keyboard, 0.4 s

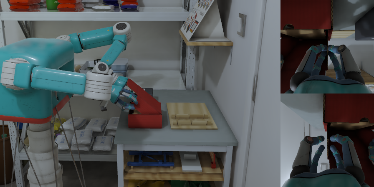R -29 494 1354, 87 49 -2, 35 -60 72, 25, tips 0 -19 124, 20 0 123, 0 20 123, -19 0 123. L -16 499 1497, 83 56 -3, -36 58 73, 3, tips 0 9 122, 7 0 123, 0 -7 123, -9 0 123. Base. Camera 608, 0 31 95, 100 0 0

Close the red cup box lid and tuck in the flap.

R> a21 r13 s25 k4 q3 j2 L> x3
